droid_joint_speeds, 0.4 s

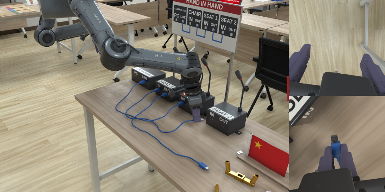R joints 14 51 -15 72 -65 -37 88, 461 -524 70, 19 -6 -98, -31 -95 0, 16. L joints -26 -8 12 127 63 -91 -77, 249 350 105, 18 0 -98, 0 -100 0, 94. Torso joints 541. Camera -133 -1447 740, 32 83 -46, 93 -36 0

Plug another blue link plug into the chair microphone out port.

[-0.15, 0.02, -0.17, 0.46, -0.01, 0.05, -0.40, 1.00, 0.00, 0.00, 0.00, 0.00, 0.00, 0.00, 0.00, 0.00, 0.000]
